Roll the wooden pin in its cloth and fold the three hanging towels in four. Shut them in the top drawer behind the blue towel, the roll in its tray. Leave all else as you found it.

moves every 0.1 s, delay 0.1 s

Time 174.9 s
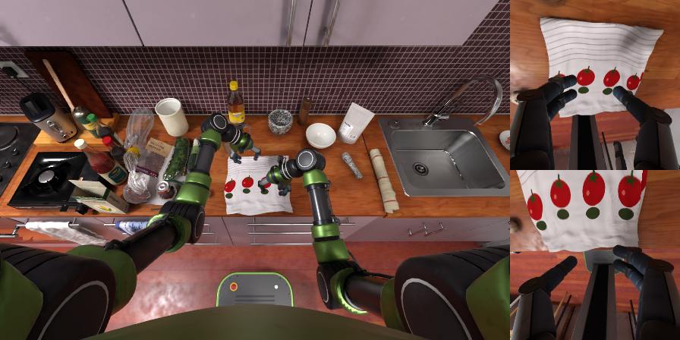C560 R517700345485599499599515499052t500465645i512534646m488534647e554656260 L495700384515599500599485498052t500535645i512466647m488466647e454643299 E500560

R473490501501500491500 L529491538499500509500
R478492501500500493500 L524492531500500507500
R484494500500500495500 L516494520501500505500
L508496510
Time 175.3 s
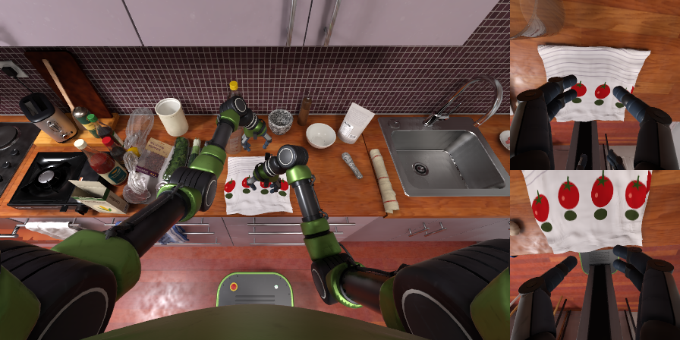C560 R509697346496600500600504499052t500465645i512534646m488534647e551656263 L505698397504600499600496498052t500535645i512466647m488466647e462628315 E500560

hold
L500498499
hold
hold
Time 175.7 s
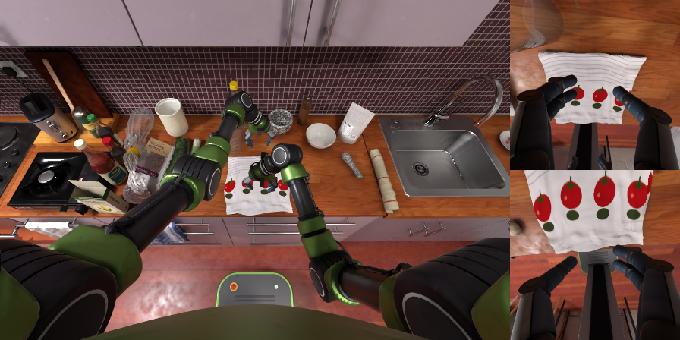C560 R507696346498600500600502498052t500465645i512534646m488534647e550655264 L507697400502600500600498498052t500535645i512466647m488466647e465624318 E500560

hold
R500503500e499503502 L500503499e500500503
R500509499e499510502 L500509498e500507503
R500518499e500518502 L499517498e500515503
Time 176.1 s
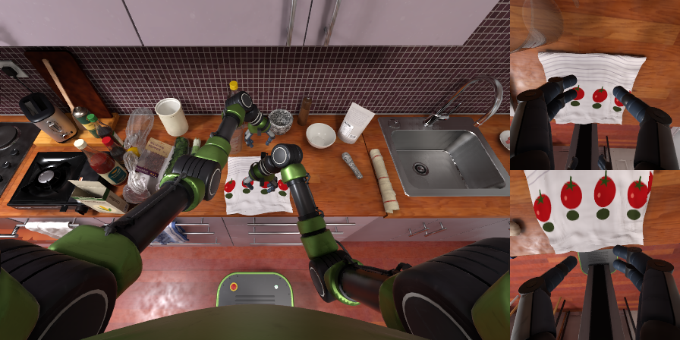C560 R507697346498600500600502499052t500465645i512534646m488534647e550655264 L507697400502600500600498498052t500535645i512466647m488466647e465624319 E500560

R500525499e500523501 L499525498e501519503
R500531499e500525501 L499530499e501520505
R500530499e500526501 L500529499e501521504
R500527499e500526501 L500527499e501522503
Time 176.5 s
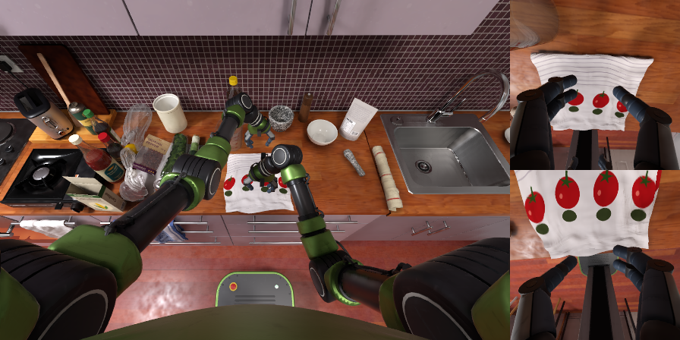C560 R507698346498600500600502499052t500465645i512534646m488534647e550654264 L507698400502600500600498498052t500535645i512466647m488466647e465622319 E500560

R500525499e500526502 L500525498e501523503
R499524499e499526502 L500524498e500523502
R499524499e499526502 L500524498e500523502
R499525499e499526502 L500524498e500523503
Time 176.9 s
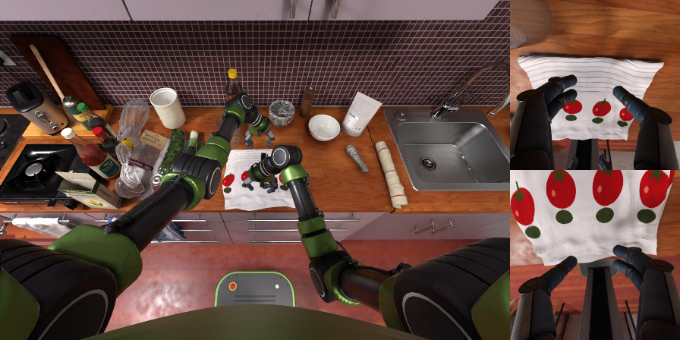C560 R507698346498600500600502499052t500465645i512534646m488534647e550654264 L507699400502600500600498498052t500535645i512466647m488466647e465622319 E500560

R500525499e500526502 L499524498e500523503
R500525499e500526502 L499524499e500523503
R500524499e500526502 L499524499e500524502
R500521499e499526502 L500520498e500525501
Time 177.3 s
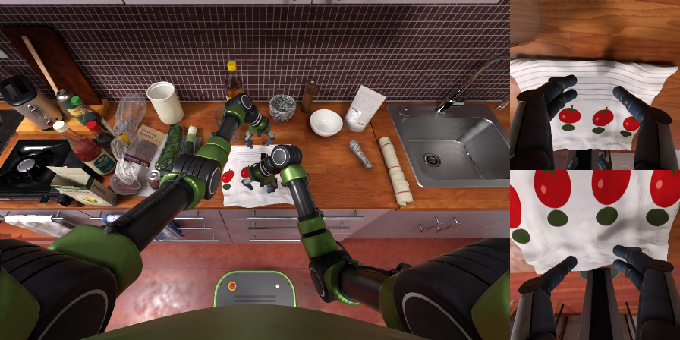C560 R507698346498600500600502499052t500465645i512534646m488534647e550654264 L507698400502600500600498498052t500535645i512466647m488466647e465622319 E500560

R500514499e499521503 L500514498e500521500
hold
hold
hold
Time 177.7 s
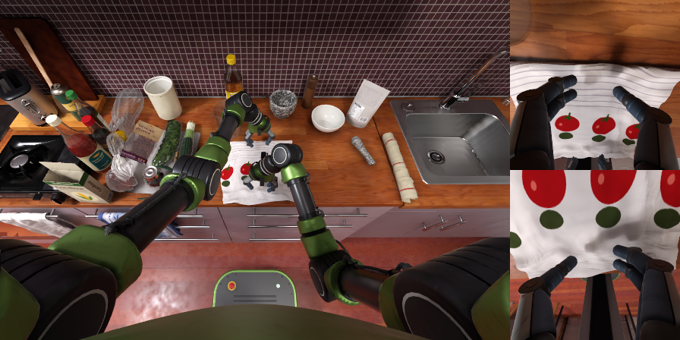C560 R507696346498600500600502499052t500465645i512534646m488534647e550655264 L507697400502600500600498498052t500535645i512466647m488466647e465624318 E500560

hold
R500502499 L500501498
R499506499500500499500 L500505499500499501500
R499510499500500498500 L500508498500499502500
R499512498 L499511498
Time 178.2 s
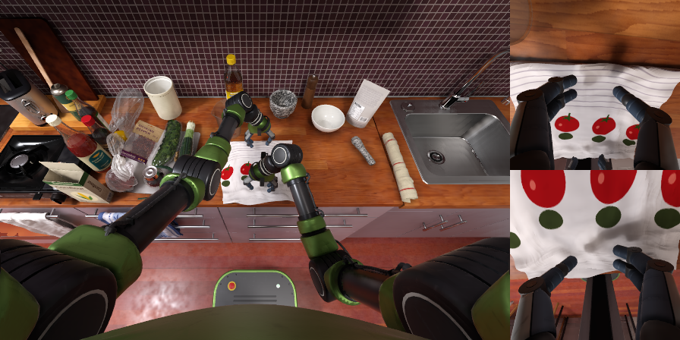C560 R507697346498600500600502499052t500465645i512534646m488534647e550655265 L507698400502600500600498499052t500535645i512466647m488466647e465623319 E500560

R500512499501500498500 L499511498500500502500
R500513498501500498500 L500509498500500502500
R500511498 L500505498
R500508499500500499500 L500504498
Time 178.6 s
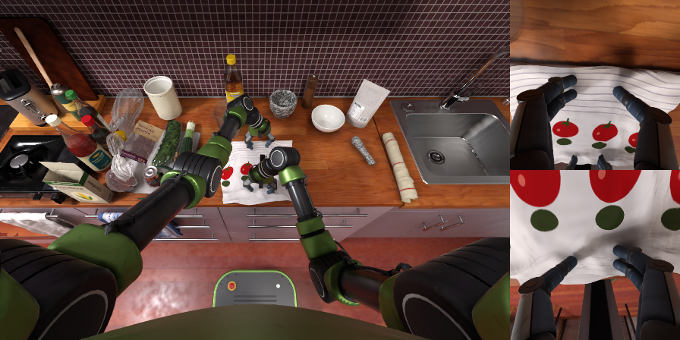C560 R507701346501600500600499499052t500465645i512534646m488534647e550655264 L507701400499600500600501499052t500535645i512466647m488466647e466622320 E500560

R500506499 L500503498
R500505499 L500504499
R500503499
L499503498500500501500
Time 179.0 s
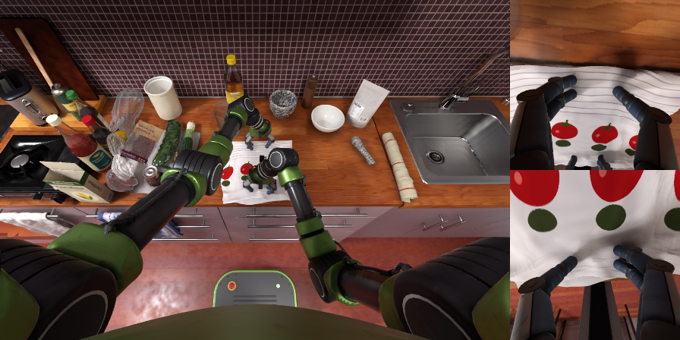C560 R506702347501600500600499499052t500465645i512534646m488535646e550655265 L507702401499600500600501499052t500535645i512466647m488466647e466620322 E500560

L499503498
R501502499t500499501m500499501
Lt500501501
Lm500501500
Rm500499500
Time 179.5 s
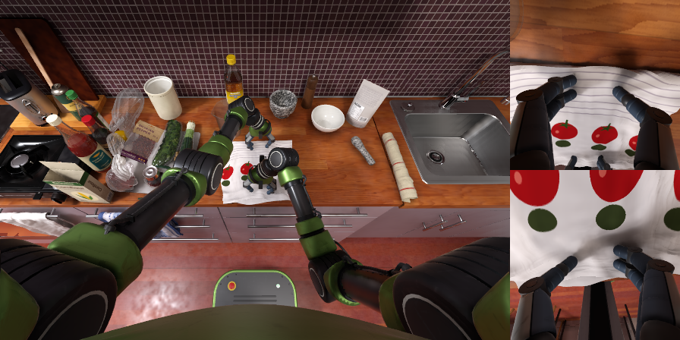C560 R506702347501600500600499499052t500465646i512534646m488534647e550655265 L507702401499600500600501499052t500535645i512466647m488466647e466620322 E500560

R500503499
Lt500501501i500501500
Rt500499500
R500503499500500499500t500503500i500497500m500496500 Lt500497501i500504500m500504500
Rt500505500i500495500m500494500 L499503498t500495500i500505500m500505500
R500502499 L499502498t500495500i500505500m500505500
Rt500505500i500495500m500495500 Lt500494500i500505500m500505500
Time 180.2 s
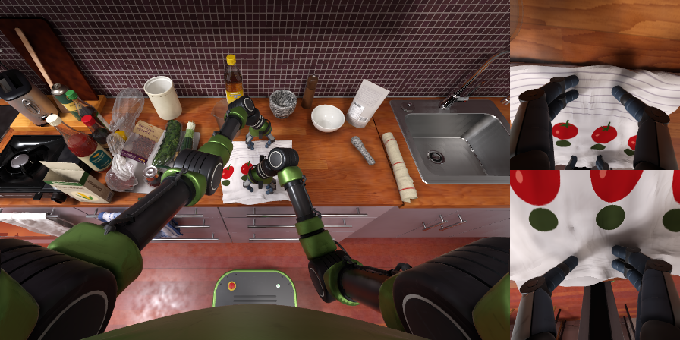C560 R506702347501600500600499499047t500467646i512531646m488531647e550655265 L507702401499600500600501499046t500533646i512469647m488469647e466621322 E500560

Rt500505500i500495500m500494500 Lt500495500i500505500m500505500
Rt500505500i500495500 Lt500495500i500505500m500505500
Rt500505500i500495500m500494500 Lt500495500i500505500m500505500
Rt500505500i500495500m500494500 L498503497t500495500i500505500m500505500
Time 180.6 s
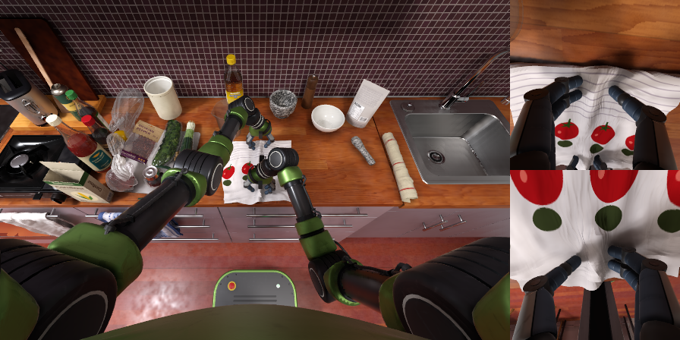C560 R506702347501600500600499499037t500472646i512526646m488526647e550655265 L507702401499600500600501499036t500528646i512475647m488475647e466621321 E500560

Rt500505500i500495500m500494500 Lt500495500i500505500m500505500
Rt500505500i500495500m500494500 Lt500495500i500505500m500505500
R501503499t500505500i500495500m500494500 L498502498t500495500i500505500m500505500
Rt500505500i500495500m500494500 Lt500495500i500505500m500505500
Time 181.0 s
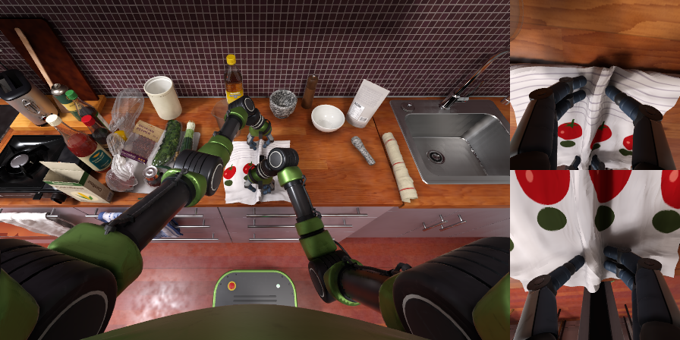C560 R506702347501600500600499499026t500477645i512520646m488519647e550655265 L507702401499600500600501499025t500523645i512480647m488480647e466621321 E500560

Rt500505500i500495500m500494500 Lt500495500i500505500m500505500
Rt500504500i500495500m500495500 L499503498t500495500i500506500m500505500
R501502499t500504500i500495500m500495500 Lt500495500i500506500m500505500
Rt500504500i500495500m500495500 Lt500496500i500506500m500505500
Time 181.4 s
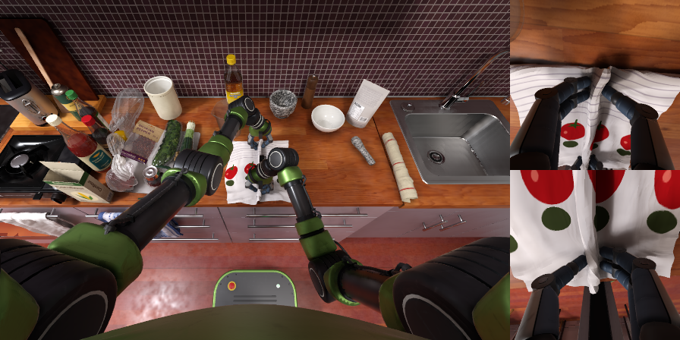C560 R506702347501600500600499499013t500483645i512513646m488512647e550655265 L507702401498600500600502499012t500517645i512487647m488487647e466620321 E500560

Rt500504500i500495500m500495500 Lt500496500i500506500m500505500
Rt500504500i500495500m500495500 L499502497t500496501i500506500m500505500
R500503499t500504500i500495500m500495500 Lt500496501i500505500m500505500
Rt500504500i500495500m500495500 Lt500496500i500506500m500505500
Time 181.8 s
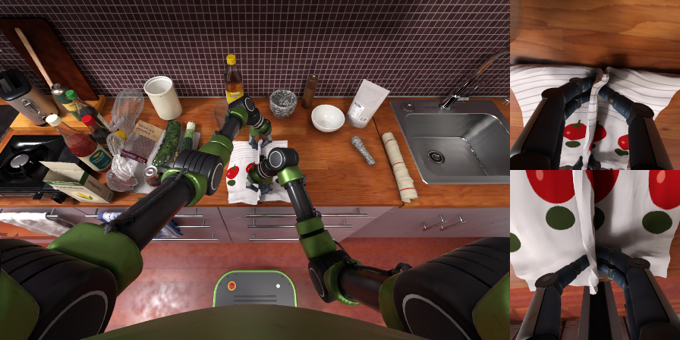C560 R506702347502600500600498499004t500487645i512508646m488507647e550655265 L507702401498600500600502499003t500513646i512493647m488492647e466620321 E500560

R500502499t500504500i500495500m500495500 Lt500494500i500506500m500506500
Rt500504500i500495500m500495500 Lt500499499i500506499m500506499
Rt500499500i500494500 Lt500495498i500505498m500505498
Rt500509496i500492496m500492496 Lt500484493i500513494m500512494
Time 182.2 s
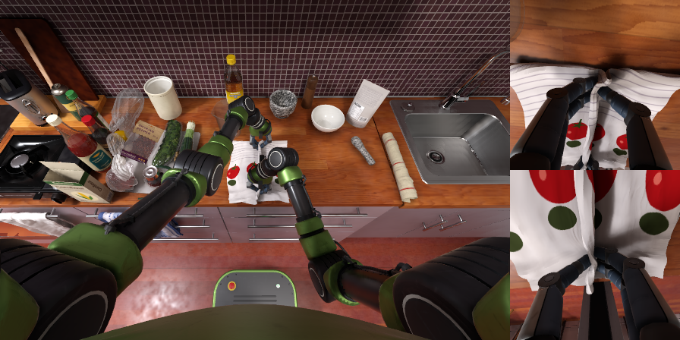C560 R506702347502600500600498499000t500488646i512505647m488504647e550655265 L507702401498600500600502499000t500512646i512496648m488495648e466621321 E500560

Rt500519491i500485492m500485492 Lt500475487i500520489m500519490
Rt500527485i500480488m500480488 Lt500472484i500522487m500521488
R500502498 L498502498
Li500522488
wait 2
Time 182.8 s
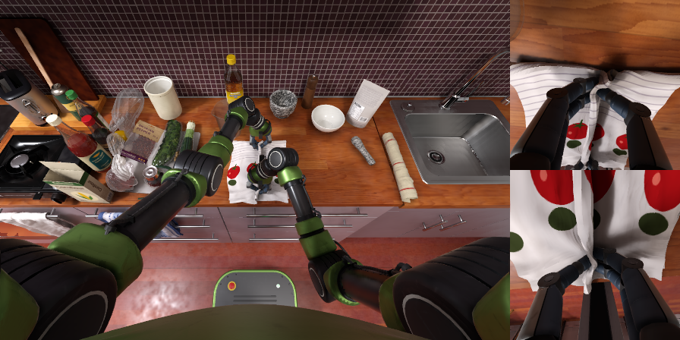C560 R506702347502600500600498499000t500489645i512503646m488502646e550655265 L507702400498600500600502499000t500510645i512497647m488496647e466621321 E500560

R500497497 L499497498
R500491497 L499490498
R500482497 L499481497
R500474497 L499473496
R500469496 L498468495
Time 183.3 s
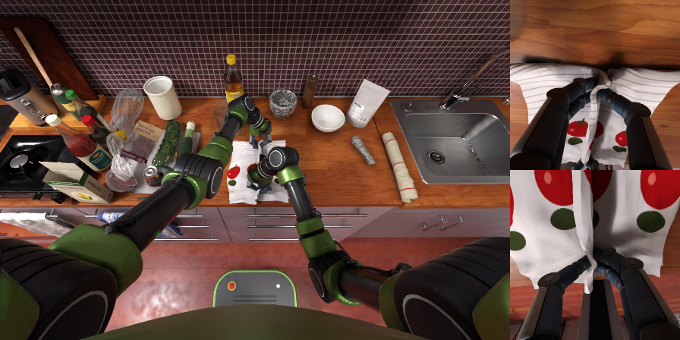C560 R506700346502600500600498499000t500490645i512503646m488502646e550655264 L507700399498600500600502499000t500510645i512497647m488496646e466623319 E500560

R499467496 L498466495
R497467495 L497466495
R495468495499500500500 L495467495
R493469494499500501500 L492469494
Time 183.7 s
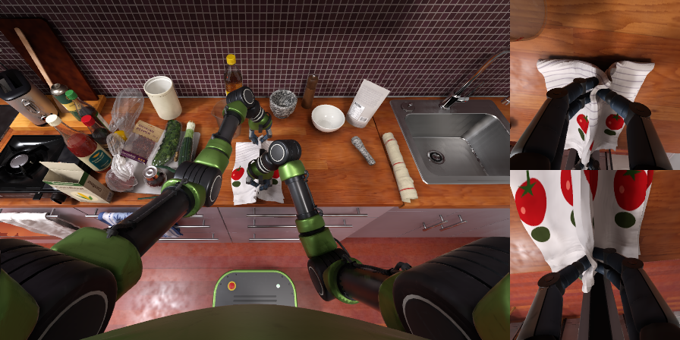C560 R506689345502600500600498499000t500490645i512502646m488502646e549655266 L506689399498600500600502499000t500510645i512497647m488496646e465627316 E500560

R491470493499500502500 L490469493500500501500
R489471492500500503500 L488470491500500502500
R487472490500500504500 L486471490500500503500
R485473489500500504500 L485472490500500503500
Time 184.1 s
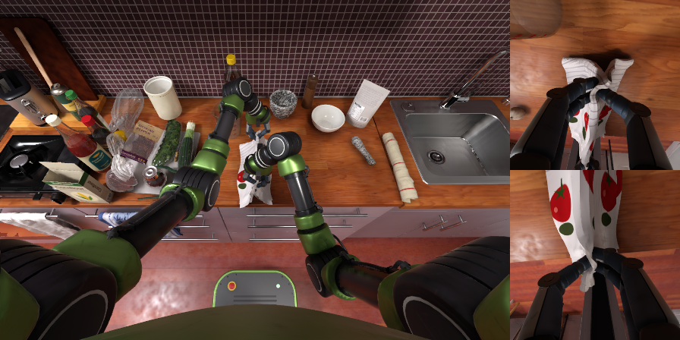C560 R503679343500600500600500499000t500490645i512502646m488502646e548655267 L504679396497600500600503499000t500510645i512497647m488496646e463630313 E500560

R484473489500500504500 L484473489500500503500
R484474489500499504500 L483473489499500503500
R484475490500500504500 L483474489499500503500
R486478491500500503500 L485477491
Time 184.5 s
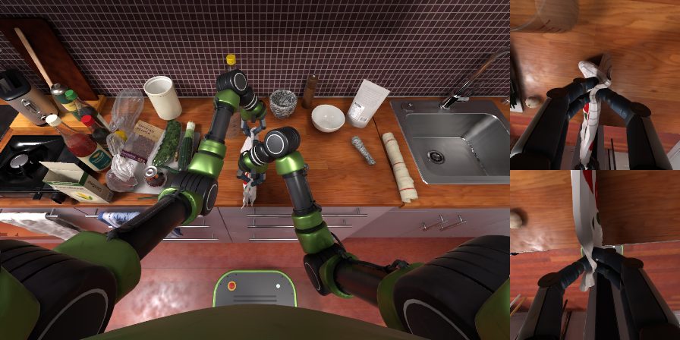C560 R498670340495600500600505499000t500490645i512502646m488502646e547654269 L498670393494600500600506499000t500510645i512497647m488496646e462632312 E500560

R489483493500500503500 L489482493500500502500
R494489495 L493489495
hold
hold
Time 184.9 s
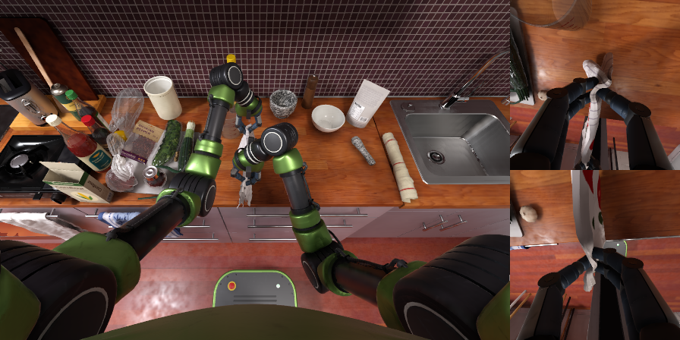C560 R494664338492600500600508499000t500490645i512502646m488502646e546654270 L494664391492600500600508499000t500510645i512497647m488496646e461632311 E500560

hold
hold
hold
hold
